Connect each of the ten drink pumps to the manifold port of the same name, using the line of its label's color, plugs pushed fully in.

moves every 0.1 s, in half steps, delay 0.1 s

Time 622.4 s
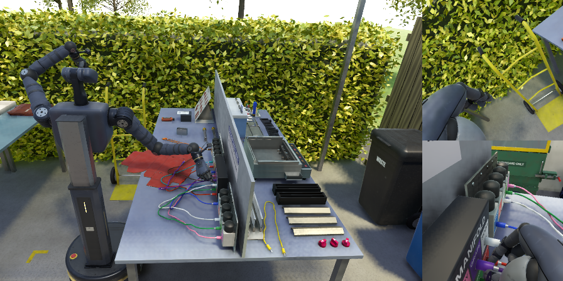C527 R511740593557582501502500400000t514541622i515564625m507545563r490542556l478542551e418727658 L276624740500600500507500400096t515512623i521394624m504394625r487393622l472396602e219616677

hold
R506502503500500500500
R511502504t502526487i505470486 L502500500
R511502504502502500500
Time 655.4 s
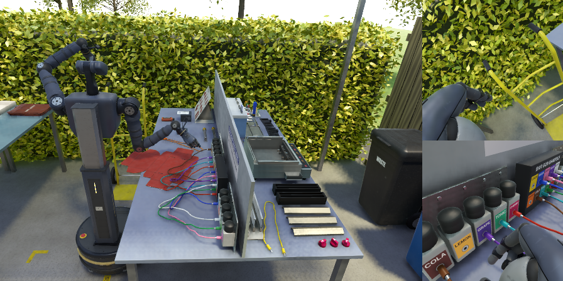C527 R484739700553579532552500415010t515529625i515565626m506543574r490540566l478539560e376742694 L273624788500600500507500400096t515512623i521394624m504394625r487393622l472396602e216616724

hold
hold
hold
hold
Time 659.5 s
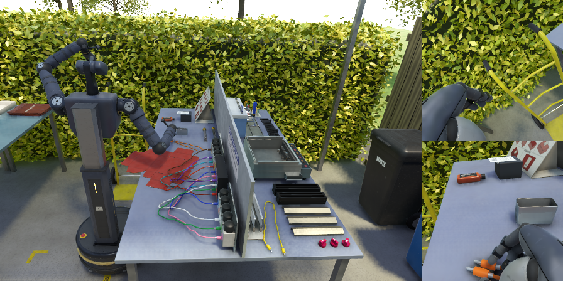C527 R411760775444579525540500592010t515529625i515565626m506543574r490540566l478539560e419727660 L273624788500600500507500400096t515512623i521394624m504394625r487393622l472396602e216616724

R531516483
R529522485500502500500
R514526492
R503526494
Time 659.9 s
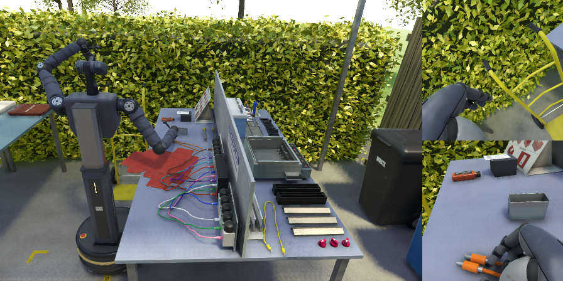C527 R416763772444578526541500591010t515529625i515565626m506543574r490540566l478539560e420726658 L273624787500600500507500400096t515512623i521394624m504394625r487393622l472396602e216616724

R497520495
R494512489
R491504480
R490500476i500499500
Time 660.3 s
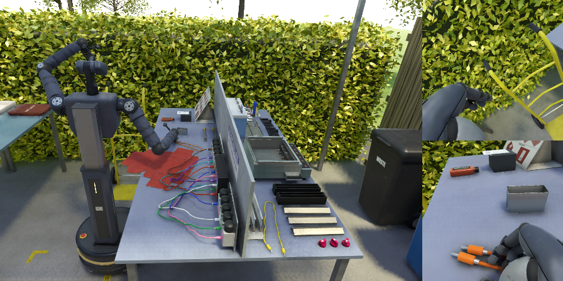C527 R416768771444578526542500591010t515529625i515565625m506543574r490540566l478539560e419726657 L273624788500600500507500400096t515512623i521394624m504394625r487393622l472396602e216616724

R490494478
R492476486
R499464496
R500474500
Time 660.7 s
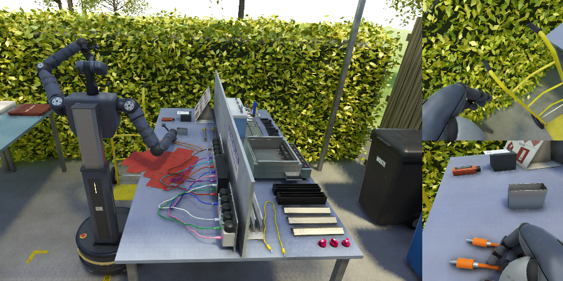C527 R414765766444579526542500591010t515529625i515565625m506543574r490540566l478539560e418725653 L273624787500600500507500400096t515512623i521394624m504394625r487393622l472396602e216616724

hold
R500498500
hold
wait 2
R484496511
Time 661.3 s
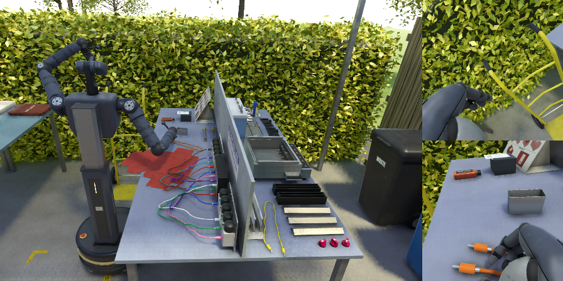C527 R414762766444579526542500591010t515529625i515565625m506543574r490540566l478539560e419724652 L273624787500600500507500400096t515512623i521394624m504394625r487393622l472396602e216616724

R468492521
R475494514
hold
hold
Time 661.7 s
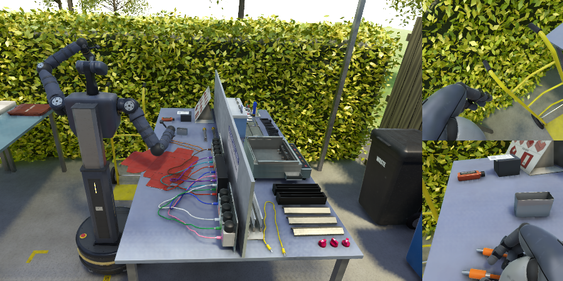C527 R410761769444579526542500591010t515529625i515565625m506543574r490540566l478539560e417726654 L273624787500600500507500400096t515512623i521394624m504394625r487393622l472396602e216616724

R500500500
hold
R497504506498494500500
R492508511496486501500
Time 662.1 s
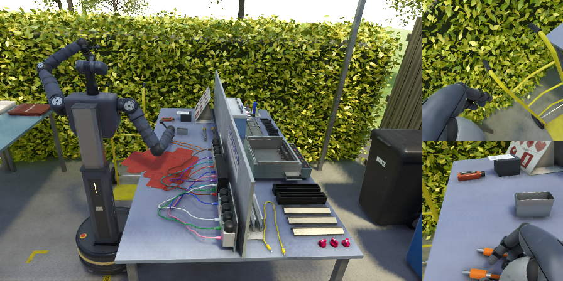C527 R410761769444579526542500591010t515529625i515565625m506543574r490540566l478539560e417726655 L273624787500600500507500400096t515512623i521394624m504394625r487393622l472396602e216616724

R492512513496482501500
R494514511498482500500
R495518505
R498520502500496500500
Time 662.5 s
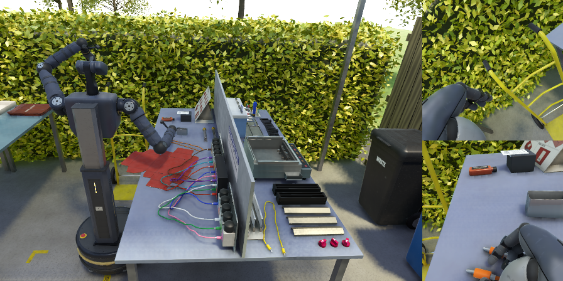C527 R408763771441579517530502595010t515529625i515565625m506543574r490540566l478539560e422725660 L273624788500600500507500400096t515512623i521394624m504394625r487393622l472396602e216616724

R498520500
R500518500
R500512500
R500506500
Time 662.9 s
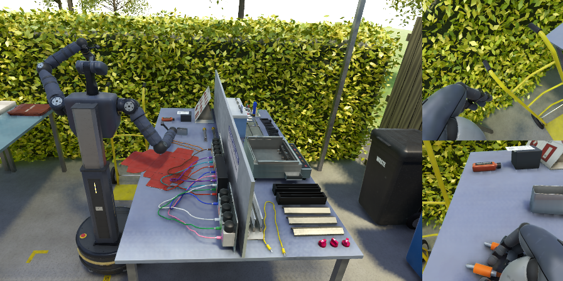C527 R407767771441579516528502596010t515529625i515565625m506543574r490540566l478539560e421725661 L273624787500600500507500400096t515512623i521394624m504394625r487393622l472396602e216616724

Ri499501500
hold
Rt499505500i500497500
Rt499506500
Ri500496500
